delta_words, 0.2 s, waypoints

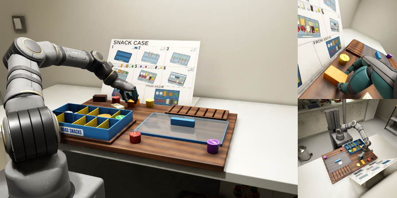R -79 358 1079, 15 93 34, 92 0 -40, 14, tips 13 20 104, 13 56 105, 6 37 59. Base. Camera 406, -1 31 95, 100 2 0

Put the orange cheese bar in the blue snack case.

R up 16 close 14t500511498i502488497m500500497
